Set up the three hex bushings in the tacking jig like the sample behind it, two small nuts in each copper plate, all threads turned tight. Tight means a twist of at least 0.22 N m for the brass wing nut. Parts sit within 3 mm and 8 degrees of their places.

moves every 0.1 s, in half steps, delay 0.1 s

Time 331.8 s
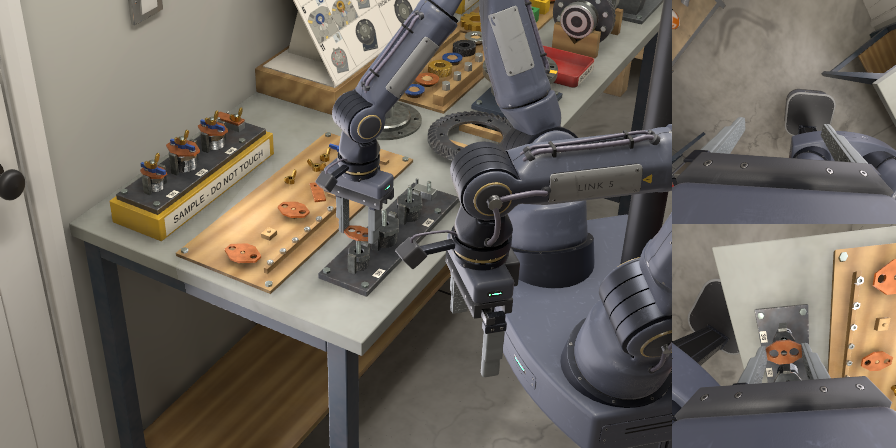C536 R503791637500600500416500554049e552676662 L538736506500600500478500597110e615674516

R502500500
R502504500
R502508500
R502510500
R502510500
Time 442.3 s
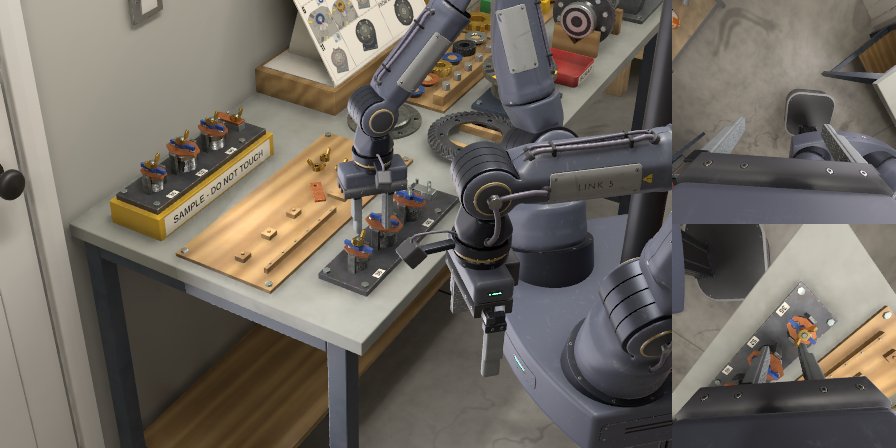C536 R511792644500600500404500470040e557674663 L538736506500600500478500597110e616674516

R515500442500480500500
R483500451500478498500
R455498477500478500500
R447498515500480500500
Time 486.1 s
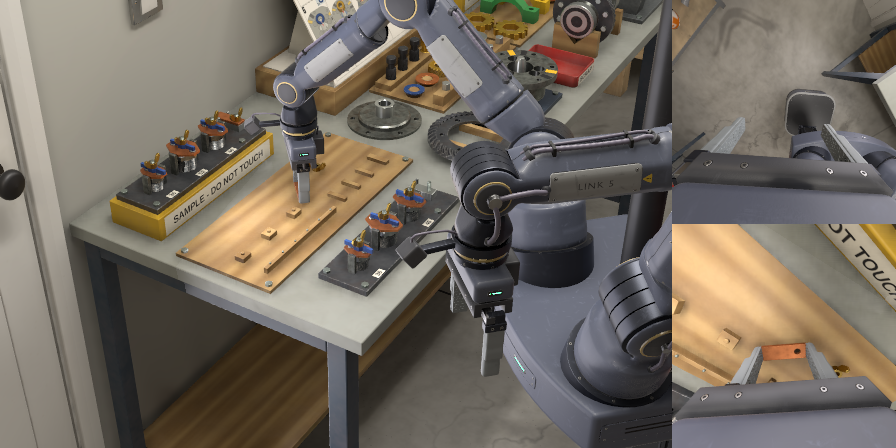C536 R476808697500600500481500598061e527695672 L538736506500600500478500597110e616674516

R502498498500500500510
R502498498500500500509
hold
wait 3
R500488500
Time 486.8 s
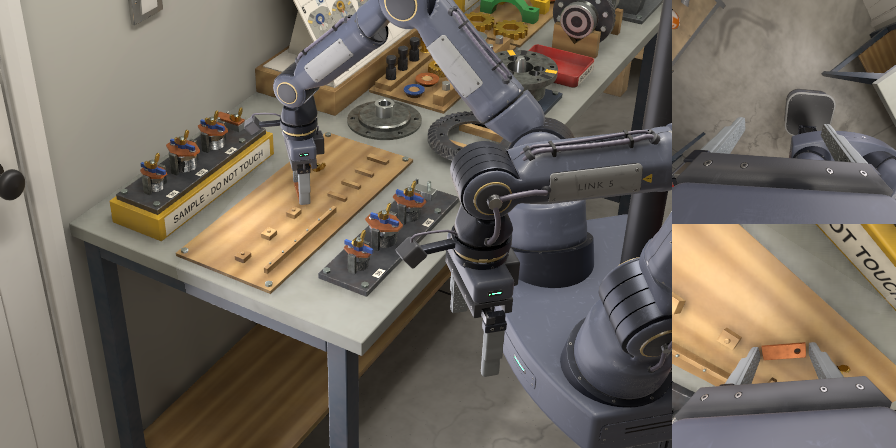C536 R476808697500600500481500598070e527695672 L538736506500600500478500597110e616674516

R502468500500498502500
R502456500500484502500
R502462500500462500500
R502474502500440500462
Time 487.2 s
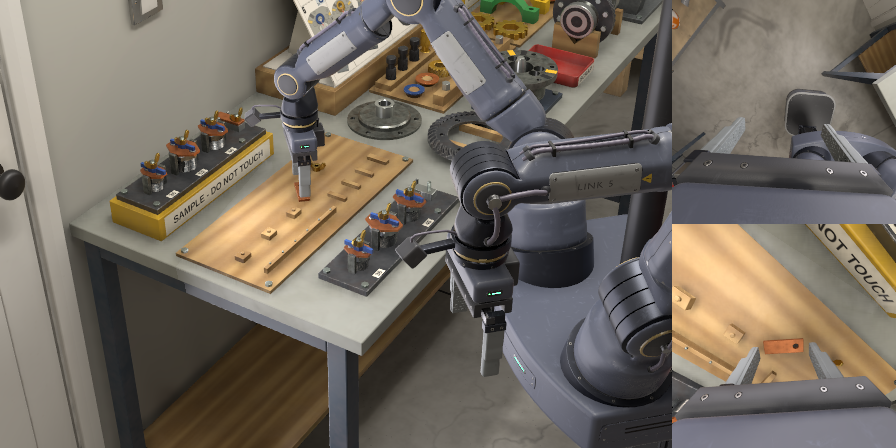C536 R476803697499600500477500597070e530692672 L538736506500600500478500597110e616674516

R500488502500424500500
R500494502500416500500
R502496502500412500500
R502496502500412500500
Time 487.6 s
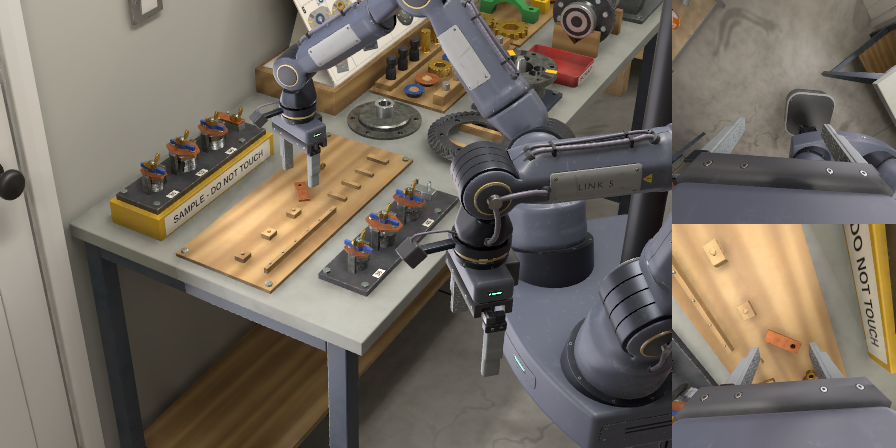C536 R476800698500600500430500572068e533692675 L538736506500600500478500597110e616674516

R502496502500412500500
R502498502500418502500
R502502500500426502500
R502506500500440500500
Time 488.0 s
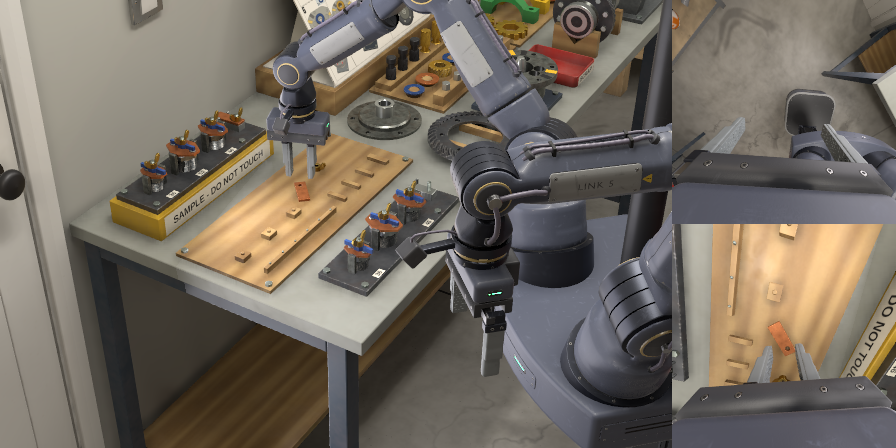C536 R476799698500600500401500515032e535693679 L538736506500600500478500597110e616674516

R500508500500460500500
R500508500500480500500
R502506500500492500500
R502504500
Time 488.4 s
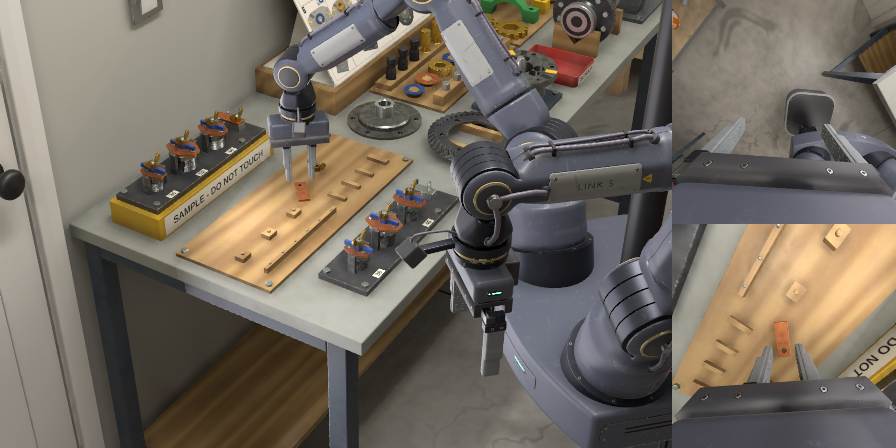C536 R476801699500600500401500483032e535694681 L538736506500600500478500597110e616674516

hold
hold
R502498498
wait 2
R504484503500510502500
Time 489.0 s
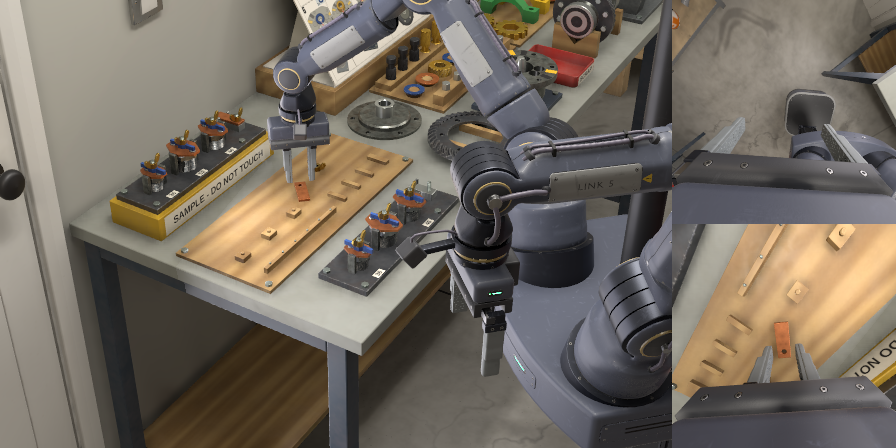C536 R476802699500600500402500482032e534694681 L538736506500600500478500597110e616674516

R505472507500524502495
R508476515500552500500
R511490524500576500500
R512498526500588500500
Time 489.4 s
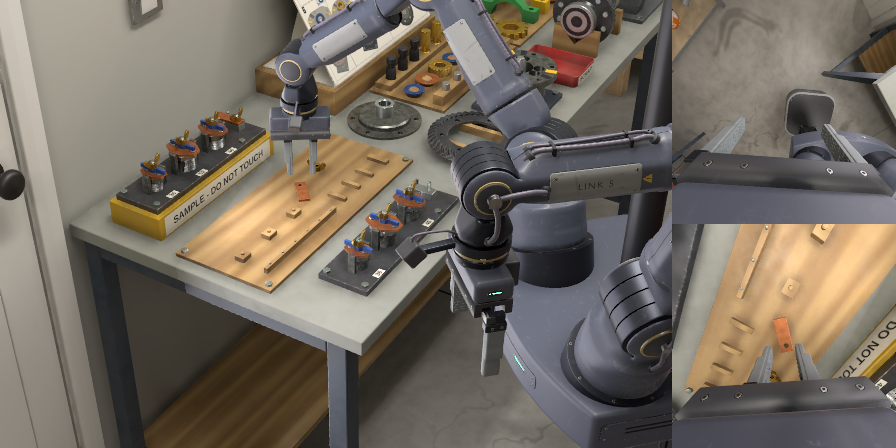C536 R476798700500600500400500502032e536692680 L538736506500600500478500597110e616674516

R512498528500592500500
R512496528500592500500
R512498528500592498500
R512498528500594498500
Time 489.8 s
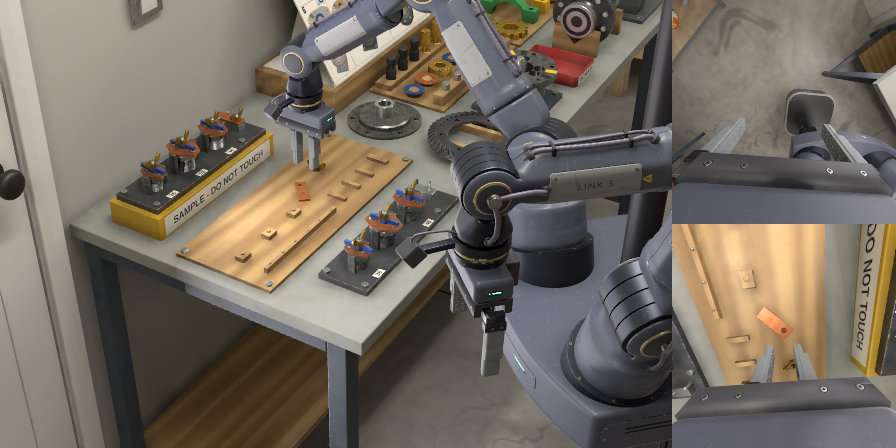C536 R479798706499600500423500564027e535692679 L538736506500600500478500597110e616674516

R512498526500594500500
R514498528500594500500
R512498528500590500500
R510500526500586500500
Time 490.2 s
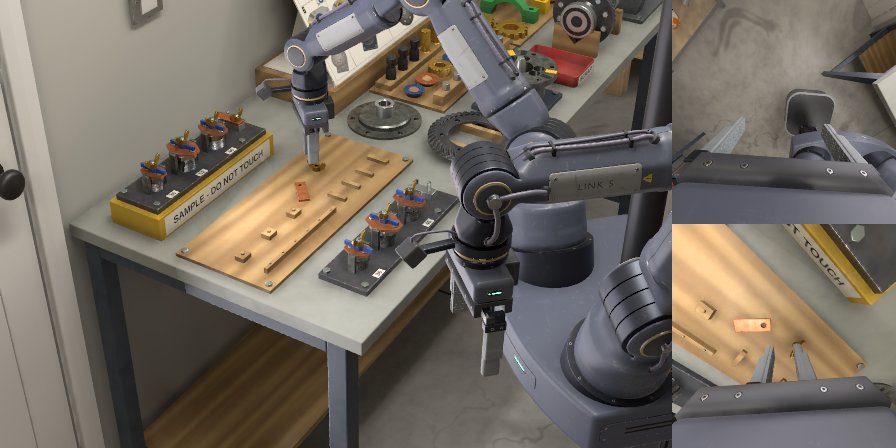C536 R481798713500600500483500599027e533692678 L538736506500600500478500597110e616674516

R511504522500578500500
R510508516500556500500
R505510509500532500500
R503508505502516500500
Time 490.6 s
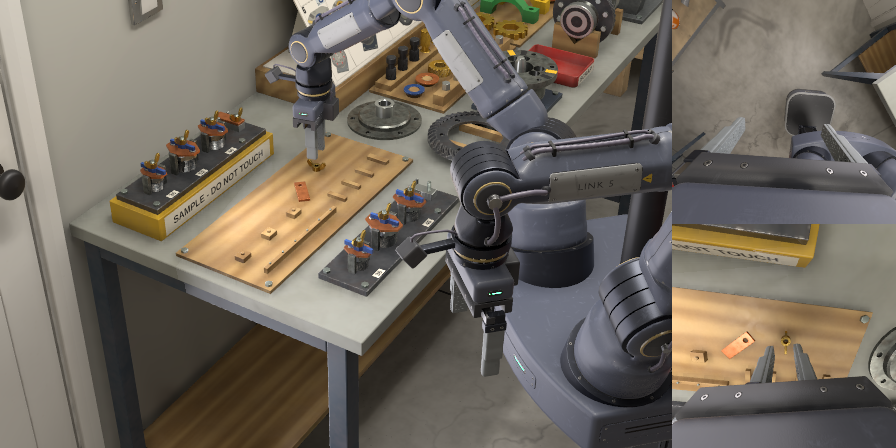C536 R483799717500600500534500594027e531694677 L538736506500600500478500597110e616674516

R504506503502506500500
R502502498
hold
hold
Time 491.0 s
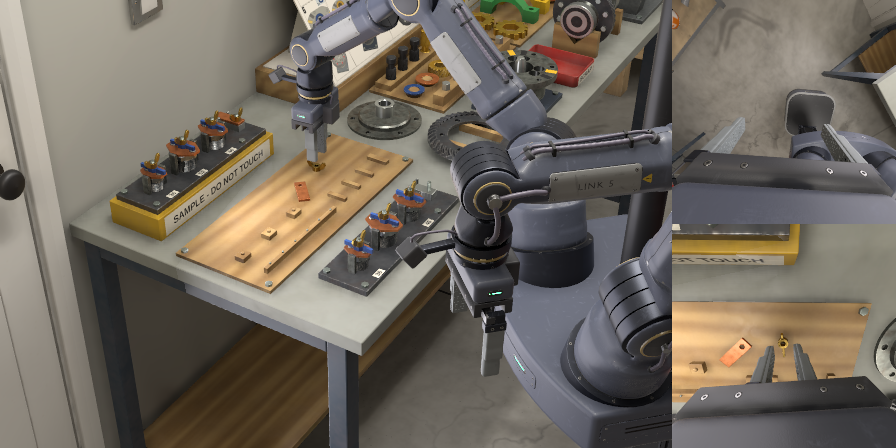C536 R483801718500600500545500590027e530695677 L538736506500600500478500597110e616674516

hold
hold
R502514500e488508498
R500528498500498500500
R500532498
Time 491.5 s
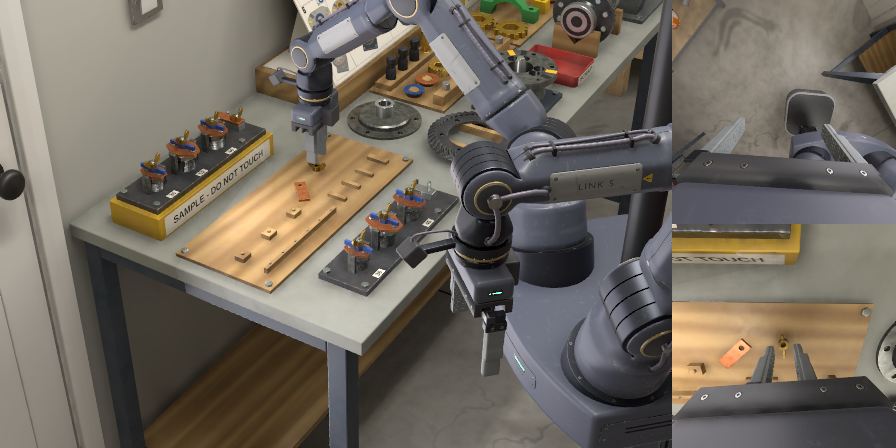C536 R483803718500600500544500590027e529695677 L538736506500600500478500597110e616674516

R502524500
R504514501
R502506498
R502502498
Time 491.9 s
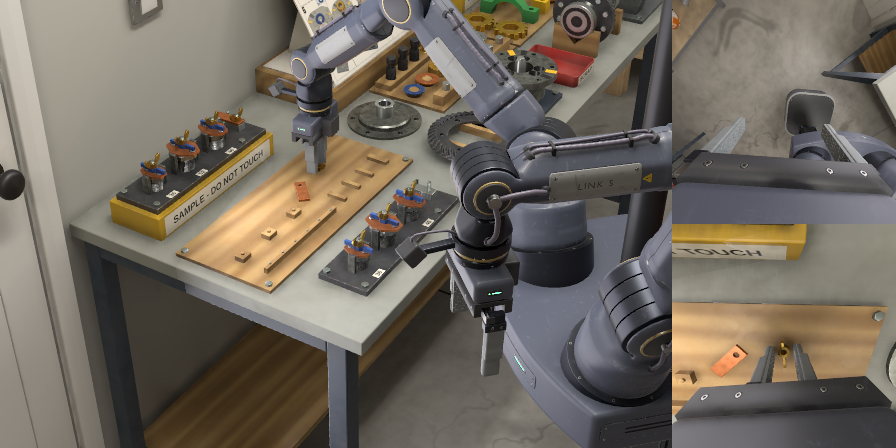C536 R483808718500600500544500590027e527698677 L538736506500600500478500597110e616674516

hold
R502498500500500500473
hold
hold
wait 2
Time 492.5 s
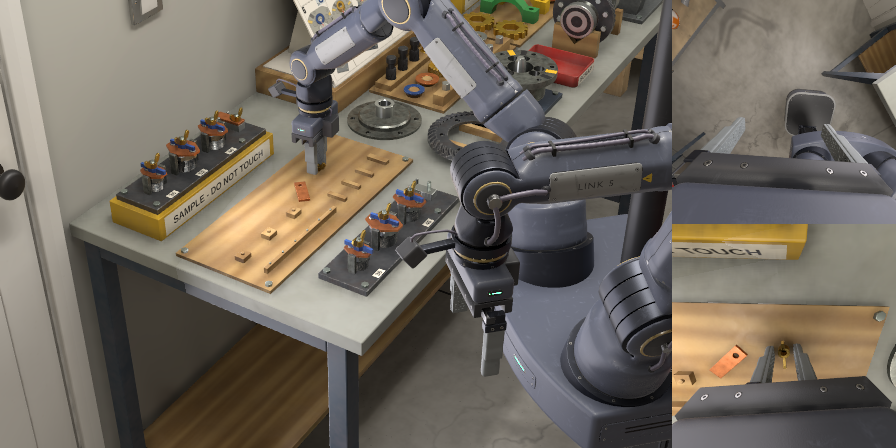C536 R483808718500600500544500590025e527698677 L538736506500600500478500597110e616674516

hold
hold
hold
R502482498
R500470498
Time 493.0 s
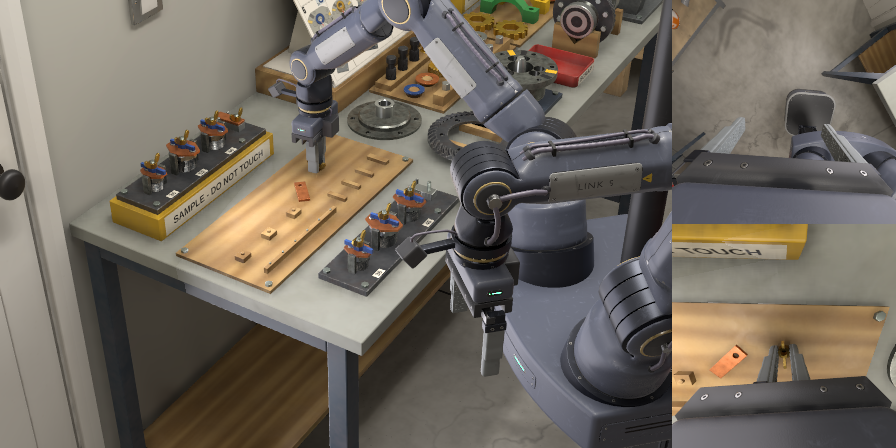C536 R483808718500600500544500590016e527698677 L538736506500600500478500597110e616674516

R501482494
R499502494
R501514496
R500514498
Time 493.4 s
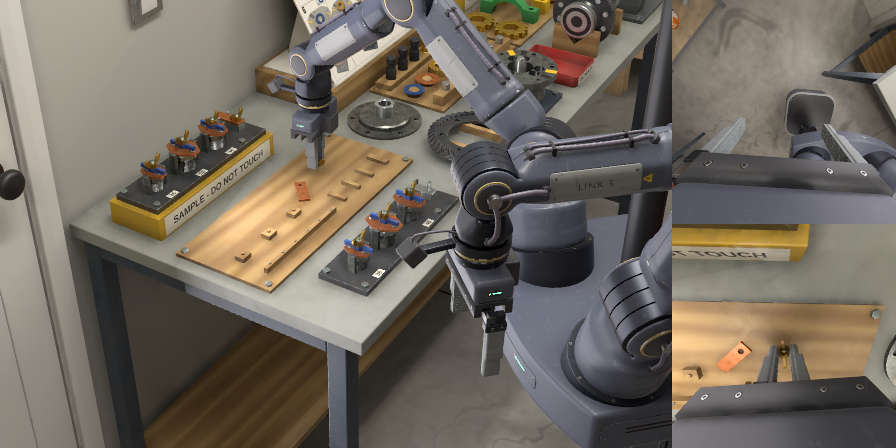C536 R482805717500600500544500590016e528697677 L538736506500600500478500597110e616674516

R502510498
R502504498
hold
R502500500
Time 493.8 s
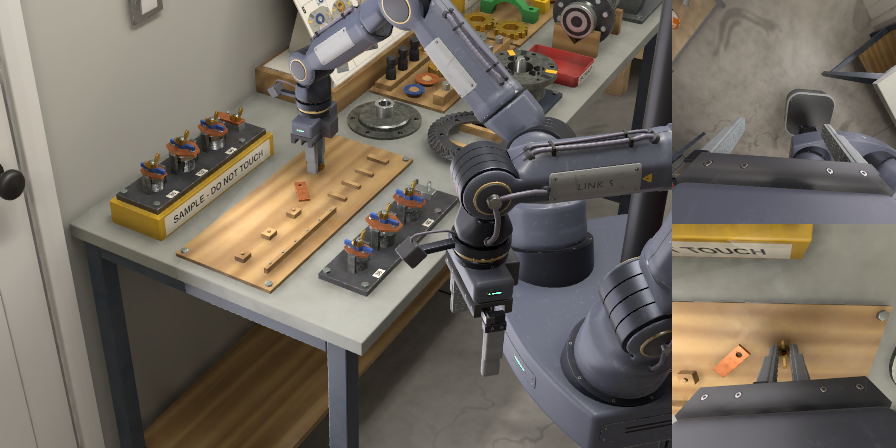C536 R482808717500600500544500590016e527698677 L538736506500600500478500597110e616674516

hold
hold
R500498498500500502510
R502498498500500502509
R502498500500500500500
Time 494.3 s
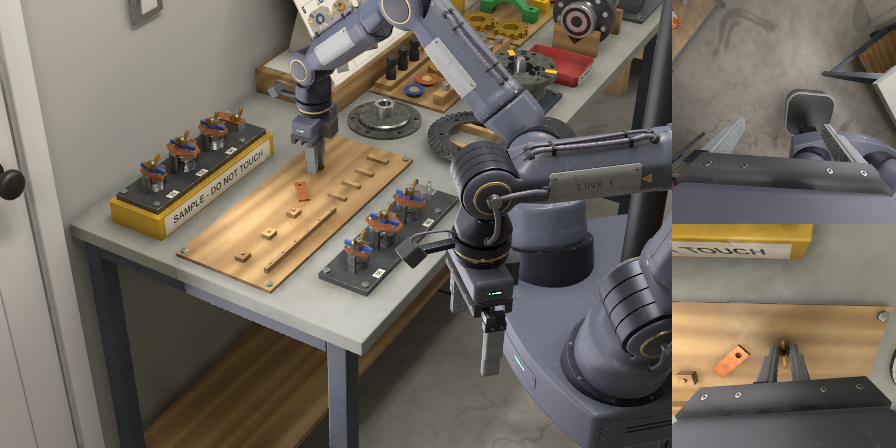C536 R482808717500600500544500590016e527698677 L538736506500600500478500597110e616674516

R502498500
hold
hold
R502494498
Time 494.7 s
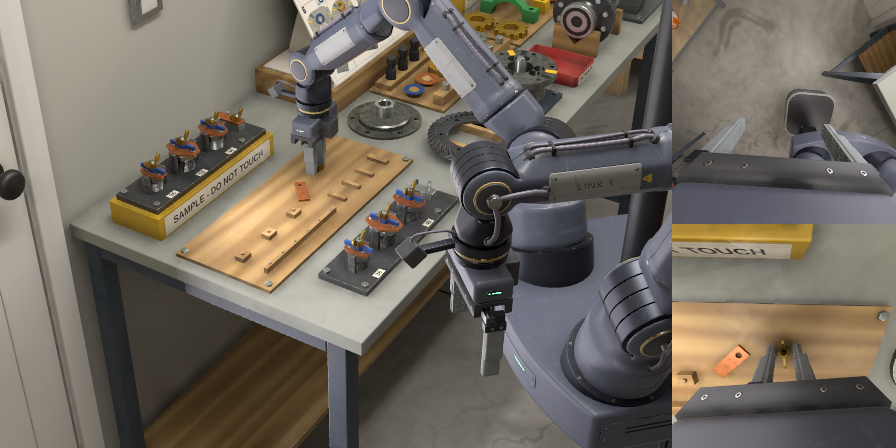C536 R482808717500600500544500590025e527698677 L538736506500600500478500597110e616674516

R502478498
R502460500
R502452500
R502458498
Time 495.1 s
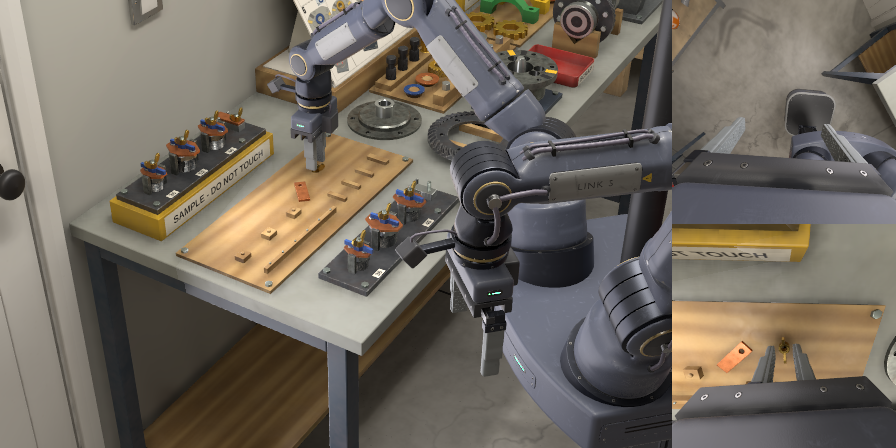C536 R482804717500600500544500590025e528696676 L538736506500600500478500597110e616674516

R502480500
R502504500
R502510500
R502506498
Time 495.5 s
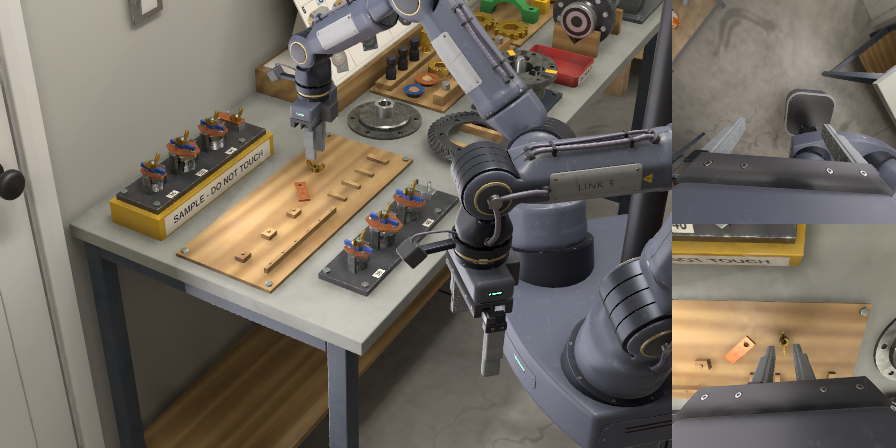C536 R482799717500600500544500590025e530694676 L538736506500600500478500597110e616674516

R502502498
hold
hold
hold
hold
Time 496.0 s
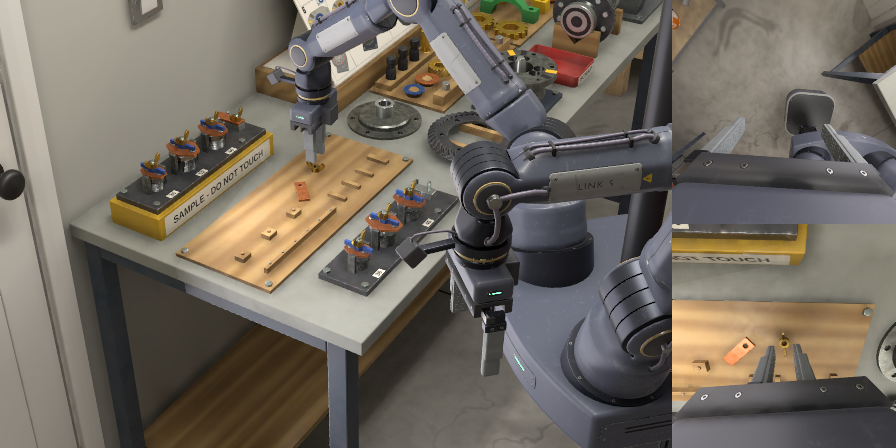C536 R482800717500600500544500590025e530694676 L538736506500600500478500597110e616674516

R502514500
R502528500
R502532500
R502524500
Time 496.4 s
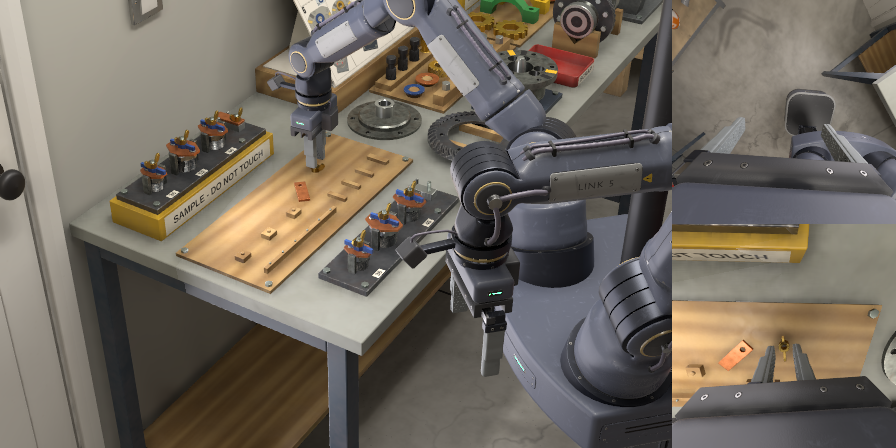C536 R482804717500600500544500590025e528696676 L538736506500600500478500597110e616674516

R502516498
R502506498
hold
hold
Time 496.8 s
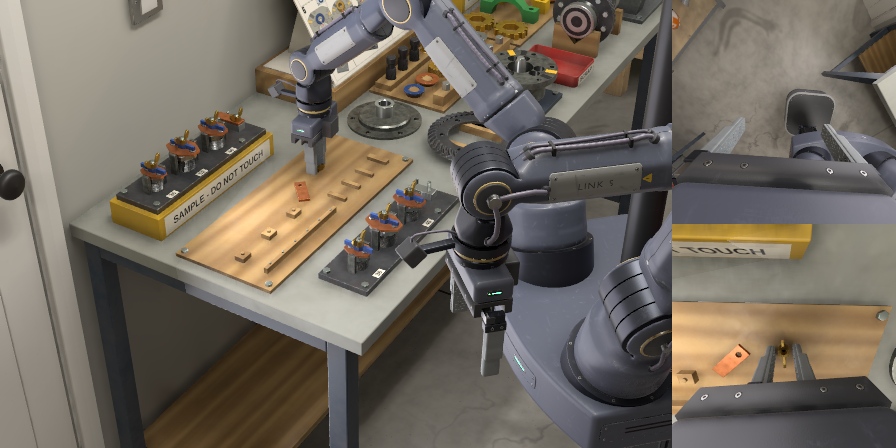C536 R483808717500600500544500590025e527698677 L538736506500600500478500597110e616674516

R502500500500502500475
hold
hold
hold
hold
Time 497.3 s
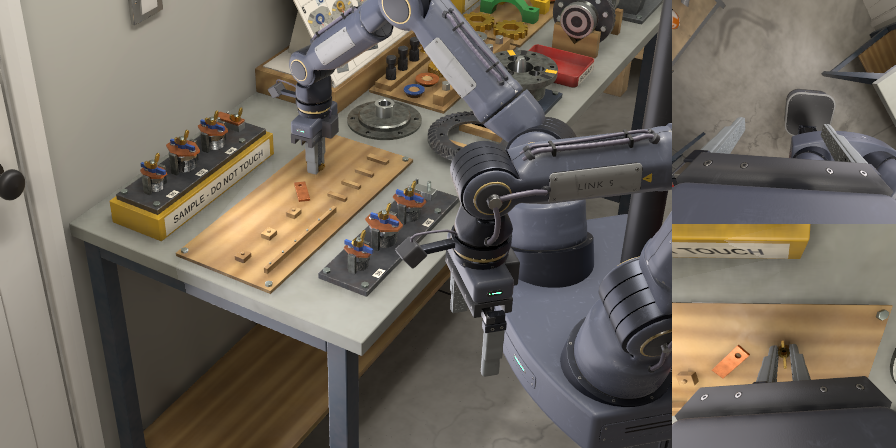C536 R483808717500600500544500590016e527698677 L538736506500600500478500597110e616674516

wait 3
R502482498
R502470498
R500480498
R500502498
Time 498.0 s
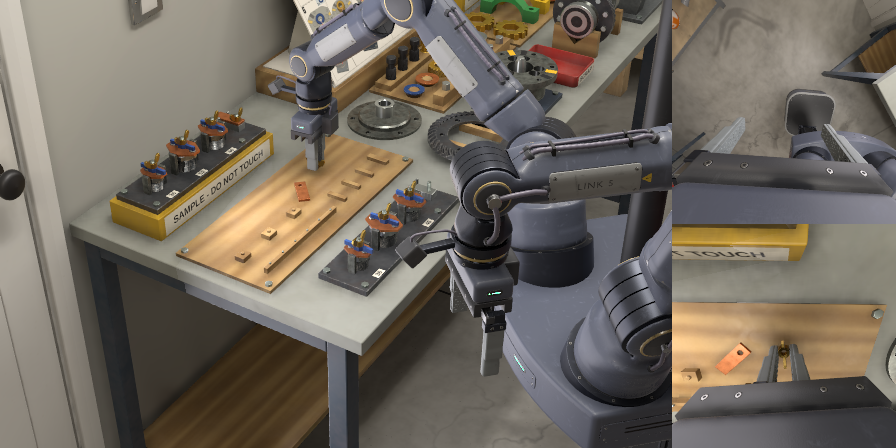C536 R483805717500600500544500590016e528696677 L538736506500600500478500597110e616674516

R500514498
R502514500
R502508500
R502504498
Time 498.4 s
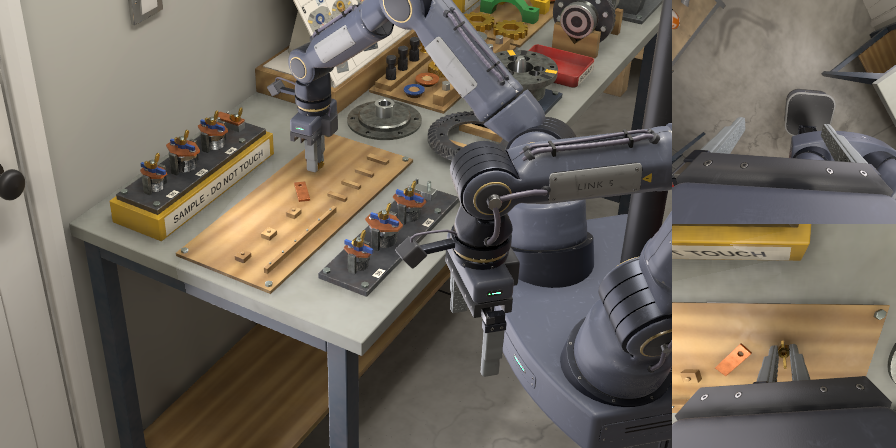C536 R482807717500600500544500590016e527698677 L538736506500600500478500597110e616674516

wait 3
R502498500500500500510
R502498500500500500509
hold
hold
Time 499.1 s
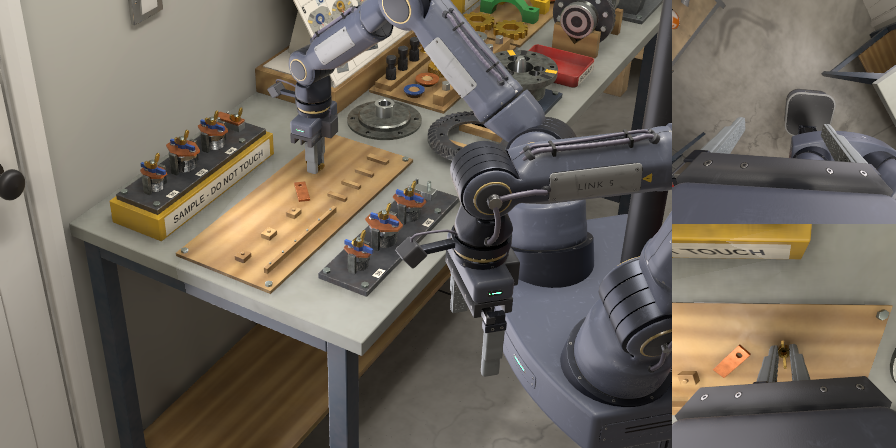C536 R482808717500600500544500590016e527698677 L538736506500600500478500597110e616674516

hold
hold
R502488498
R502466498500498500500
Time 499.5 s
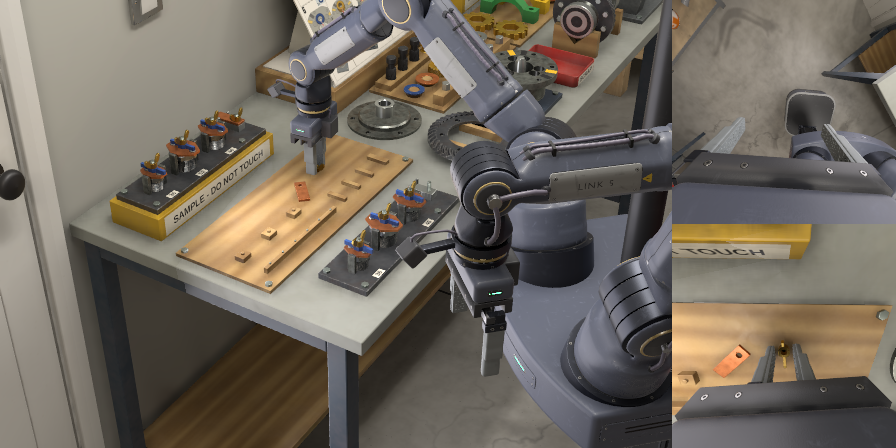C536 R482808717500600500544500590025e527698677 L538736506500600500478500597110e616674516

R501452496500488500500
R499454492500470502500
R496468483500448500507
R495486479500428500500
